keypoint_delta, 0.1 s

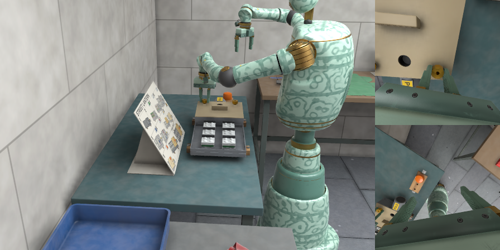R 335 483 2319, -1 100 0, 77 1 64, 110. L 90 679 1951, 0 100 0, -97 0 23, 27. Base. Camera 792, 0 39 92, 100 0 0

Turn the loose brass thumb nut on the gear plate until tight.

R500500500 L499499500490501503511501498 B500500500
